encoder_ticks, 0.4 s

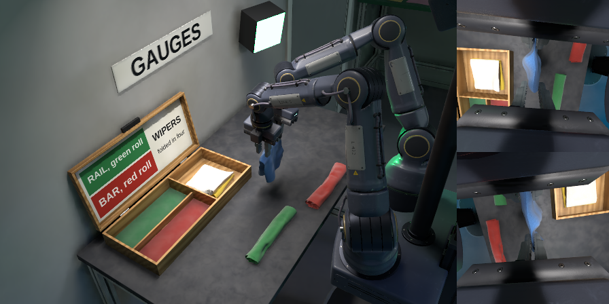R joints -8 30 18 94 -24 62 -51, 473 -68 218, 7 14 -99, 100 -5 6, 6. L joints -63 46 -56 91 27 62 -89, 472 16 216, 7 -14 -99, -100 3 -7, 22. Torso joints 492. Base. Camera -96 942 1068, 48 -63 -62, -82 -56 -7
1953,2385,2255,3113,1770,2750,1463,6,1329,2566,1408,3079,2356,2756,1033,22,492,0,0,2048

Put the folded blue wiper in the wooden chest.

1953,2385,2255,3113,1770,2749,1463,7,1334,2570,1413,3084,2358,2747,1030,42,492,0,0,2048
